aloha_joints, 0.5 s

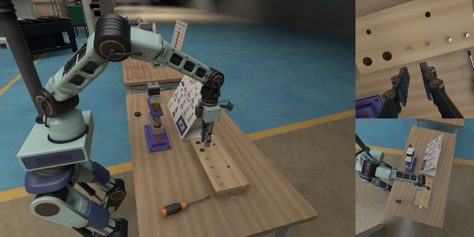R joints 40 47 42 87 -35 59 12, 575 -116 164, 0 1 -100, -1 -100 -1, 24. Torso joints 358. Base. Camera 278 -740 699, 22 82 -53, 96 -26 0
[0.692, 0.826, 0.737, 1.523, -0.608, 1.030, 0.211, 0.17, 0.358, 0.000, 0.000, 0.000]

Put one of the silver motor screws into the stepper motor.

[0.741, 1.002, 0.665, 1.346, -0.657, 1.008, 0.055, 0.17, 0.359, 0.000, 0.000, 0.000]
